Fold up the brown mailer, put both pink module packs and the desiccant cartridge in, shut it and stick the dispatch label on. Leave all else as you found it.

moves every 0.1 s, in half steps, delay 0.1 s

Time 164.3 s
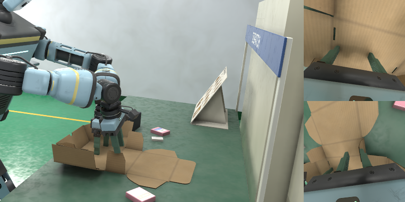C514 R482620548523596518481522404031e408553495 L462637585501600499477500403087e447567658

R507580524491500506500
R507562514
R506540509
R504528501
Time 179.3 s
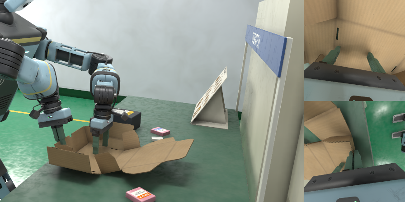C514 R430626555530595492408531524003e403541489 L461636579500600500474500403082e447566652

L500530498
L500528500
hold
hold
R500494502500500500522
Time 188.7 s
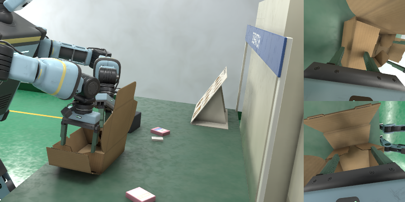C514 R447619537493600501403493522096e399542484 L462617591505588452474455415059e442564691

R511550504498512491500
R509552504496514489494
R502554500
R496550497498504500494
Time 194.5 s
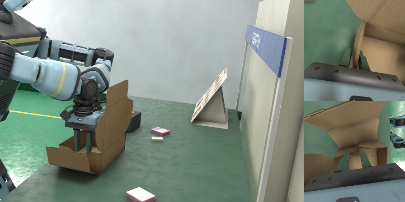C514 R451621538504600500405504530032e400541485 L468630594548587485474498403023e446563676

R486528499500500510506 L506524511
R488526498 L506536511
R495526497502500511500 L506542511
L506538511
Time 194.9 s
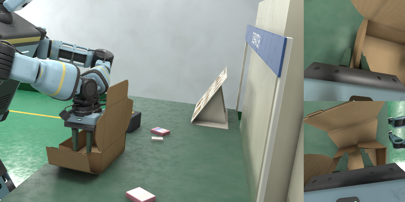C514 R450621539503600500404503529038e400541485 L468633594548587486474498403021e446564675

L506536511504498499500
hold
hold
hold
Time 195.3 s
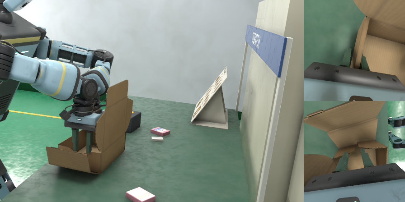C514 R450621539503600500404503529038e400542485 L467634595546588487475499403020e446565675

L506514509
L504500509
L506492511504502493500
L506488509506502493500e502484498
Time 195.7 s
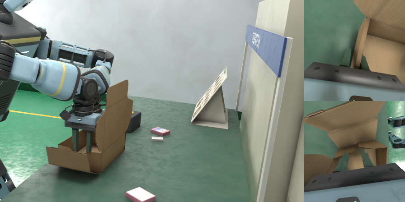C514 R450621538503600500404503529038e399542484 L467633596547588489475501403022e446564675

L507490507
L509496508
hold
hold
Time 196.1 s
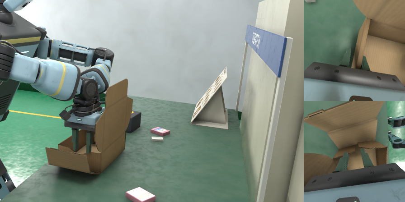C514 R450621538503600500405502530038e399541484 L468631596548587489474503403022e447562675

hold
L506514509502500498500
L506526509
L505534507
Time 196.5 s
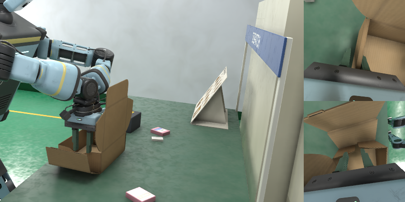C514 R450621539503600500404502529038e400541485 L468633596548587488473502404022e446563675

L504538509
L504538509
hold
L506534509
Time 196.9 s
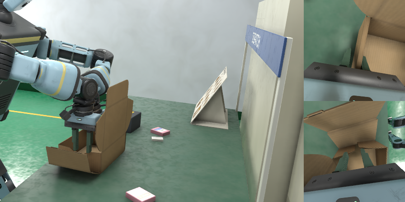C514 R450621539503600500404503529038e400542485 L468634596547587488473501404021e446564675

hold
hold
R495524497504500521500 L504520509
R495520497509498537500 L502506511
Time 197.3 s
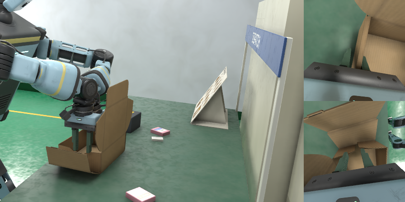C514 R450621538499600501404499529038e400542485 L468634596546588489473502404022e446564675

R495520497510498543500 L502494509501498494500
R492520498510498539500 L503484507497498493478e500488508
R486522499506496522500 L502482502497498495500
R478524500499492506518 L504490503
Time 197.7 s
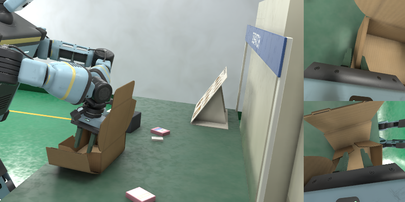C514 R450620539480598507406478526038e403545489 L467631595547587488474501404009e447562675

R470524496496490499500 L504496503
R465524499496490497534 L504498503
R476524497
R489524496499498506500
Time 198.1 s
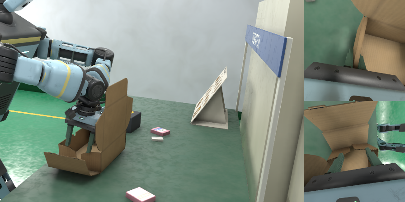C514 R446620539486599505403485520073e400543486 L467631595547587489474502403008e447562675

hold
R495526495499500506500
R495530495496500497500
R495534495494500489500e493500493
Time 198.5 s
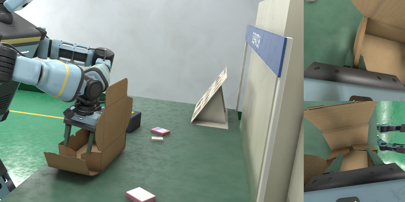C514 R446620539490599503403489520072e400543485 L467631595547587489474502403008e447562675

R495534495494500489500
R495534495497500493500
R495536497
R493536496498500502500
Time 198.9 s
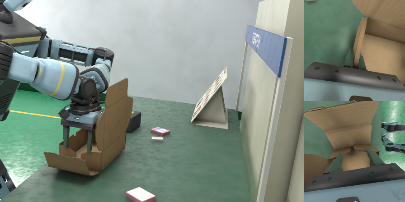C514 R446621539497600502402497520072e399541483 L467631596547587489474502403008e447562675

R492536498496500499500
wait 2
L507498506498500498500
L510498510501502496511
R493536496496500497500 L511500515
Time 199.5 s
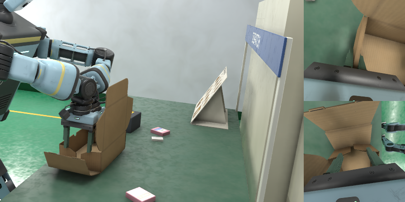C514 R446621539497600502402497521072e399541484 L467631596547587489474502404008e447562675

R495536497497500495497 L513502517
hold
hold
hold
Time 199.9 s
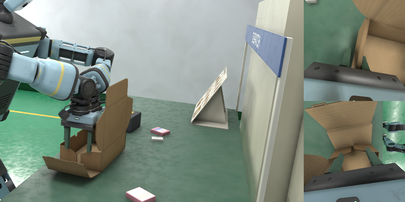C514 R447621539499600502402499521068e398541483 L468631597548587488473502404021e446562677

L505502507
L505514507
L505528507
L505534505
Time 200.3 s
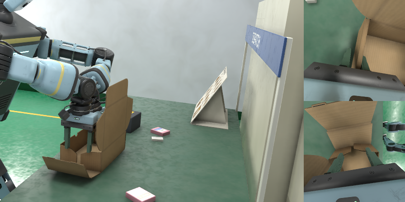C514 R447621539499600502402499521067e398541483 L468633597548587488473502404021e446563677

L505540507
L505538507
hold
hold
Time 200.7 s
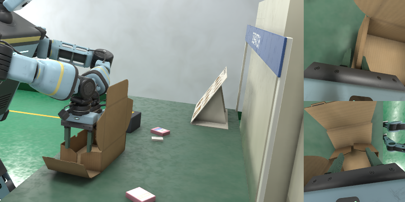C514 R447621539500600502402499521067e398541483 L468634597547587487473501404020e446564677

hold
R491512494
R489488492496494499496
R492450478495474495500
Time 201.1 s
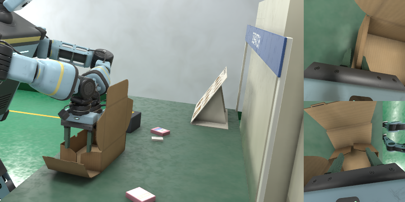C514 R445620539498600502402498521068e398541483 L467634597546588488473501404020e446564677

R495414462493448493496 L507530506501498494496
R491418445494424491500e447458459 L506520501499498494500
R486438428494408491500e432468451 L505512497497496495500
R482464409489404492500 L505508497499496494496
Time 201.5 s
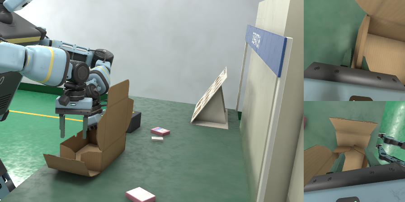C514 R443604529505600498403505476060e386533474 L467634597546588487473500404018e446564677

R478488398487406491500
R475514391489412492500 L504512499501498496496
R475536391489418494500
R482572417493432493500e432538466 L504514501500498498496
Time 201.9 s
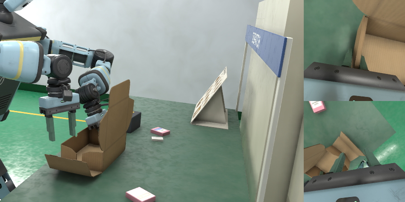C514 R438603507514599497440506420060e367538462 L468634596547587487473500404013e446564677

R491600453499448494500
R502598492505464495500 L504514503500498498497
R508580522511478496500
R515540548517488495500
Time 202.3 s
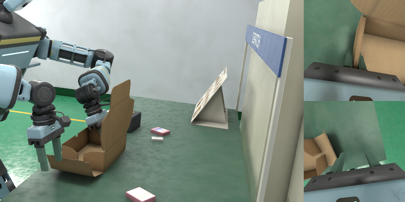C514 R436622499519598504472509404060e363546459 L468633596547587487474500403010e446564676

R519502567522494494500
R524480574526498491500e513498505 L504514503500500498497
R524476574531498490500
R524480574535496491500
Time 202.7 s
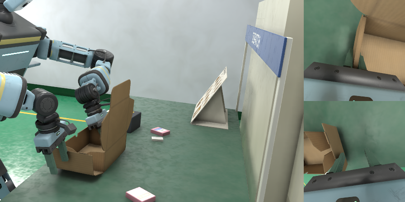C514 R440622513524595522477527407059e366547460 L468633596547587488474500403009e446564676

R523486576537496491500
R523490578535498491500
R523496576528498491500e523514509
R523500578520498494500
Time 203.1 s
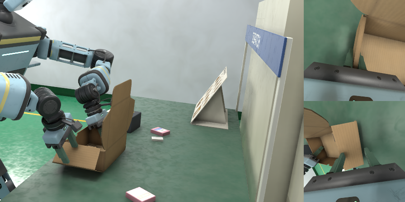C514 R445619530529584545482551416059e370551462 L468633596547587487474500403009e446564677

R524504574
R520506563489502502500
R515520548473504505496
R512530539462504505500
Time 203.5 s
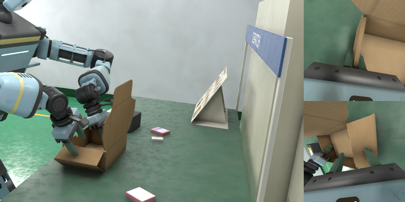C514 R448618541530586542481548415061e381547468 L468633597548587489475501403009e446564677

R512536531460504504496e574476556
R512540521461506500500e570482559
R511542515462506494500 Le501502496
R513550507468506487500
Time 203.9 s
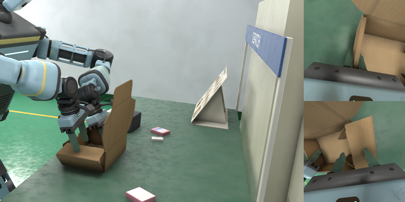C514 R449619544529595507476515404057e396539481 L468633597548587489475501403009e446564676

R516562499473506480496
R520578490485502474500
R508504500504500503500 L506504499500500500500
R509494508516496513497
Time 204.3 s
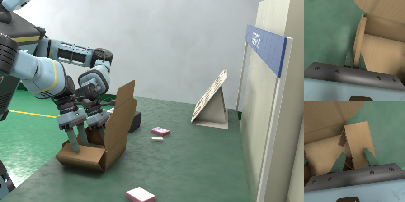C514 R449622542540590482472494404057e401537488 L468634597547587488476500403009e446564676

hold
hold
hold
R500504498
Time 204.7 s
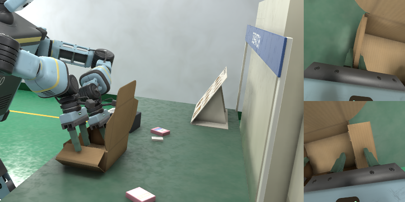C514 R450620544534593488474498404056e400537487 L469634597547588489476500403009e446564677

hold
R501498496502500500500 L500508498
R502488492505498503500 L500514498
R503476486507498506504 L500524498
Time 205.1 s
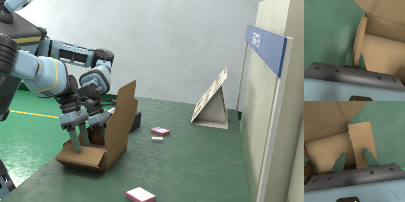C514 R450620543534593490474499403056e399537485 L469634597547588489476500403009e446564676

R505470485507498506500 L502532498
R505466485509498506500 L502536498
R504460482513496509500 L502536498
R502456480514496509512 L502536498
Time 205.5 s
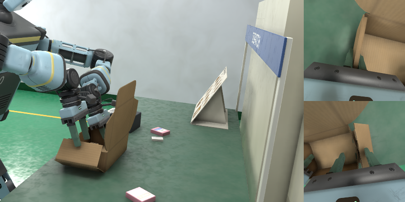C514 R450612541530595497476504403060e394534480 L469634597547587489476500403009e446564676

R499456475518496510500
R495462464525496509500
R490476441536496505500
R486488428543496501500e402534431
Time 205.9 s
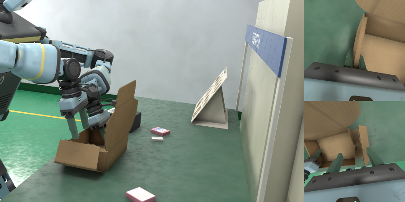C514 R449603534524596513479519404072e381536469 L469634597547587489476500403009e446564676

R487496432539496500500
R494500452529496500500
R499502477
hold
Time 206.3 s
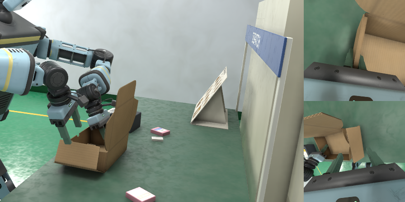C514 R445602521524590538481542411072e367542461 L469634597547587489476500403009e446564676

R504502501500500500500
hold
hold
hold
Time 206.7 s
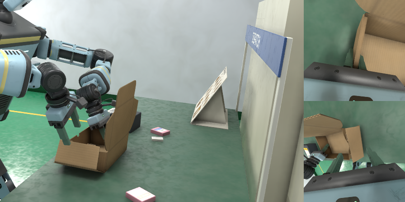C514 R445602521524589538481543411072e367542461 L469634597547587489476500403009e446564676

R502522490513498497500
R500544482526498491500
R499566477540498486500
R500578482544498483500
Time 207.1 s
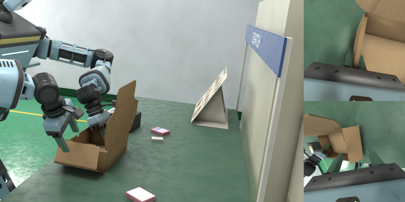C514 R444610519528580554486559420072e361550458 L469634597547587489476500403009e446564676

R504578499535500487500
R510566520522500492500
R514546540513498497500e525526509
R516530544e531512510
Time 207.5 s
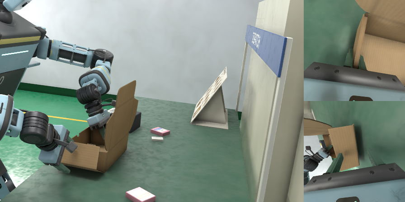C514 R445623523533565568491574433072e360560459 L469634597547587489476500403009e446564676

R514518542e529504510
R513510537
R512498533498500502500
R512488531496500501500
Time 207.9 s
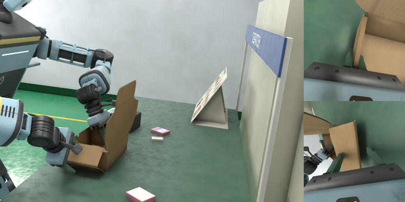C514 R447625531533566568491574433072e366560461 L469634597547587489476500403009e446564676

R511482527493500503500
R509480524491500504500
R511480525487502503500
R511484527485502505496
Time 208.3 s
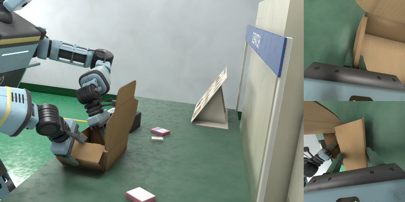C514 R449620537532571563489569428072e371554463 L469634597547587489476500403009e446564676

R511490527482502507500
R511496525480502506500e546452526
R510500520478502506496e543456527
R511506518480502506500e541466529
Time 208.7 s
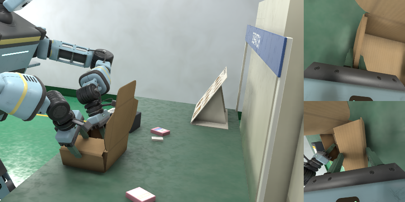C514 R450619542530581551485557419065e380545467 L469634597547587488476500403009e446564676

R509508516483500505496
R508510512485500505500
R507508507
R505506503498500502500
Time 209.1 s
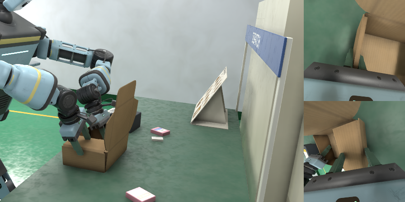C514 R451620545527587542483547413061e386541472 L469634597547587489476500403009e446564676

R504504499
hold
hold
hold
R506508501490502500500
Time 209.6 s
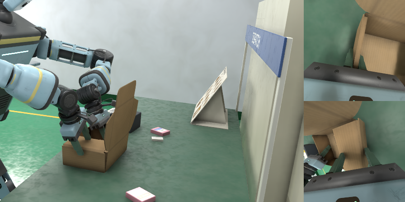C514 R451620545527587542483547413061e386541472 L469634597547587489476500403009e446564676

R509512504478504500496
R511512506469506500500
R512512502467506499496
R511514498468506498500
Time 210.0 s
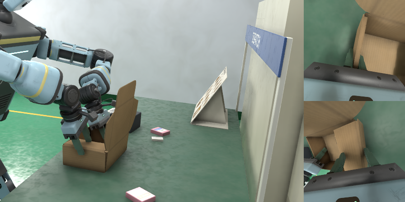C514 R452621546529592525481531407054e394535480 L469634597547587489476500403009e446564676

R509514496468506498496
R507516493468506496500e531504537
R508520491469506492496e530514533
R511528488477504485500e523512527
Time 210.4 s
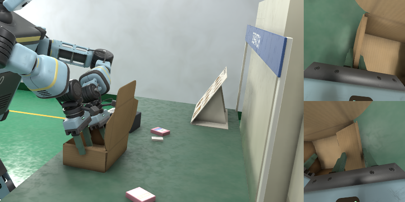C514 R453624545533594501477509403047e401534488 L469634597547587489476500403009e446564676

R511536486484502480496e513522509
R511538484490502478500e504542493
R506542483493500482496e497556483
R506522489498500489500
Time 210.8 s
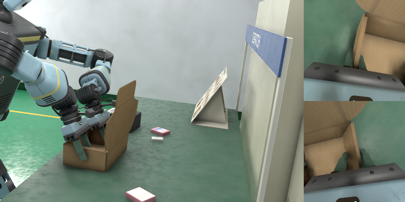C514 R454631543546588490476502403039e402542488 L469634597547587489476500403009e446564676

R505510495499500496496
R504506499500500500500
R503504496500500502496
R503504496
